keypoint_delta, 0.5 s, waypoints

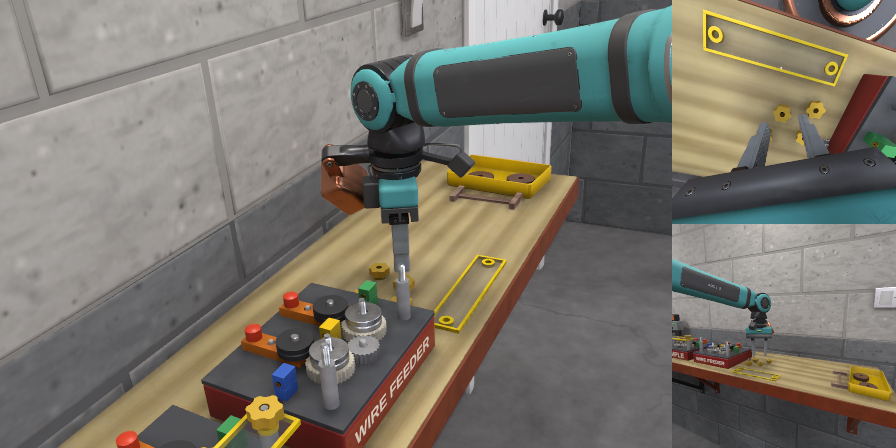R 53 410 767, 0 100 0, -5 0 -100, 40. Camera 1350, -4 42 91, 100 9 0

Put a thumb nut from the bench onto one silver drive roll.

R501543501500500502504501502
